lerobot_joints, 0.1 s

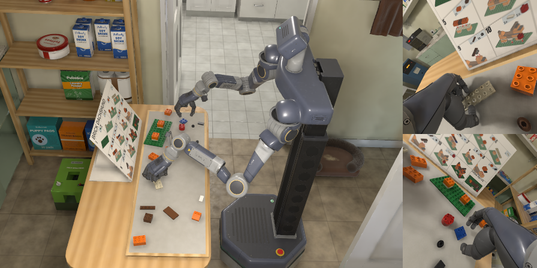R joints 62 41 -77 113 25 -83 30, 480 -206 917, 1 0 -100, 100 4 1, 42, tips 15 18 124, 23 76 126, 6 75 125, -10 40 66, -21 39 60. L joints 31 44 -58 82 9 -81 49, 599 204 874, 0 0 -100, -93 -37 0, 18, tips 17 -23 106, 17 -70 108, 7 -44 74, -10 -40 66, -22 -39 60. Torso joints 593. Base. Camera 439 1408 2253, -2 -74 -67, -100 -1 4
{"right_j1.pos": 61.6, "right_j2.pos": 40.7, "right_j3.pos": -77.4, "right_j4.pos": 113.2, "right_j5.pos": 25.4, "right_j6.pos": -83.0, "right_j7.pos": 29.7, "right_grip.pos": 44, "right_thumb_x.pos": 14.6, "right_thumb_y.pos": 17.9, "right_thumb_z.pos": 124.4, "right_index_x.pos": 23.4, "right_index_y.pos": 75.5, "right_index_z.pos": 125.6, "right_middle_x.pos": 6.0, "right_middle_y.pos": 74.8, "right_middle_z.pos": 125.0, "right_ring_x.pos": -9.9, "right_ring_y.pos": 40.1, "right_ring_z.pos": 66.2, "right_little_x.pos": -21.0, "right_little_y.pos": 38.8, "right_little_z.pos": 59.7, "left_j1.pos": 30.7, "left_j2.pos": 43.6, "left_j3.pos": -57.8, "left_j4.pos": 81.9, "left_j5.pos": 8.7, "left_j6.pos": -80.9, "left_j7.pos": 49.3, "left_grip.pos": 19, "left_thumb_x.pos": 16.5, "left_thumb_y.pos": -23.4, "left_thumb_z.pos": 106.4, "left_index_x.pos": 17.2, "left_index_y.pos": -70.0, "left_index_z.pos": 107.9, "left_middle_x.pos": 6.6, "left_middle_y.pos": -43.6, "left_middle_z.pos": 73.7, "left_ring_x.pos": -9.9, "left_ring_y.pos": -40.4, "left_ring_z.pos": 65.7, "left_little_x.pos": -21.6, "left_little_y.pos": -39.0, "left_little_z.pos": 59.8, "t1.pos": 592.6, "forward.pos": 0.0, "left.pos": 0.0, "turn_left.pos": 0.0}

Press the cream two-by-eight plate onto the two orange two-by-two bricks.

{"right_j1.pos": 61.7, "right_j2.pos": 40.7, "right_j3.pos": -77.4, "right_j4.pos": 113.2, "right_j5.pos": 25.4, "right_j6.pos": -83.0, "right_j7.pos": 29.7, "right_grip.pos": 44, "right_thumb_x.pos": 14.7, "right_thumb_y.pos": 17.2, "right_thumb_z.pos": 124.6, "right_index_x.pos": 23.4, "right_index_y.pos": 75.5, "right_index_z.pos": 125.6, "right_middle_x.pos": 6.0, "right_middle_y.pos": 75.2, "right_middle_z.pos": 124.9, "right_ring_x.pos": -9.9, "right_ring_y.pos": 40.1, "right_ring_z.pos": 66.2, "right_little_x.pos": -20.6, "right_little_y.pos": 38.8, "right_little_z.pos": 59.8, "left_j1.pos": 30.9, "left_j2.pos": 43.3, "left_j3.pos": -57.9, "left_j4.pos": 81.7, "left_j5.pos": 8.5, "left_j6.pos": -80.4, "left_j7.pos": 49.3, "left_grip.pos": 19, "left_thumb_x.pos": 16.5, "left_thumb_y.pos": -23.4, "left_thumb_z.pos": 106.4, "left_index_x.pos": 17.2, "left_index_y.pos": -70.0, "left_index_z.pos": 107.9, "left_middle_x.pos": 6.6, "left_middle_y.pos": -43.6, "left_middle_z.pos": 73.8, "left_ring_x.pos": -9.9, "left_ring_y.pos": -40.4, "left_ring_z.pos": 65.8, "left_little_x.pos": -20.9, "left_little_y.pos": -38.9, "left_little_z.pos": 59.2, "t1.pos": 592.6, "forward.pos": 0.0, "left.pos": 0.0, "turn_left.pos": 0.0}
